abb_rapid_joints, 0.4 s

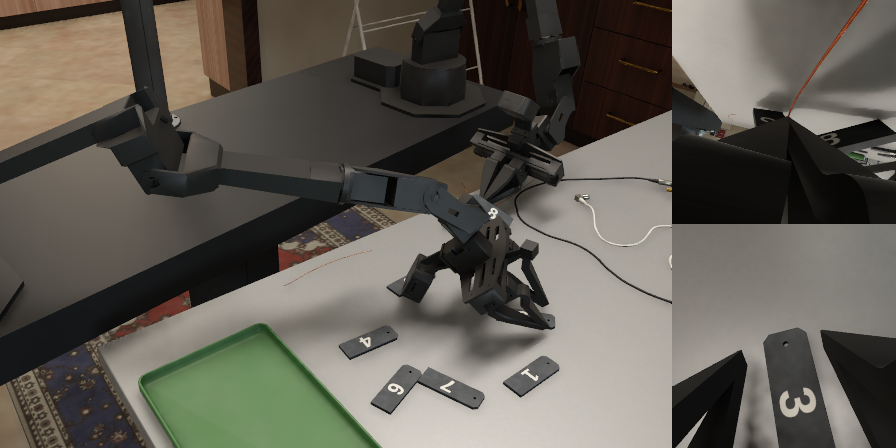R joints 51 68 33 -23 37 -147, 555 71 13, 60 37 -70, 52 -85 -1, 42. L joints 14 26 128 87 56 -149, 366 221 26, -1 -85 -52, 100 0 -1, 0. Camera 824 -529 535, -61 58 -54, 69 72 0
T_ROB_R: MoveAbsJ [51.3,68.3,33.1,-23.2,37.3,-146.6], vmax, fine, tool0;
T_ROB_R: g_MoveTo 42.2;
T_ROB_L: MoveAbsJ [13.8,26.2,128.1,86.8,56.2,-149.1], vmax, fine, tool0;
T_ROB_L: g_MoveTo 0.0;

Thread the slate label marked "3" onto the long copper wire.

T_ROB_R: MoveAbsJ [51.3,68.3,33.6,-23.6,36.8,-146.4], vmax, fine, tool0;
T_ROB_R: g_MoveTo 14.4;
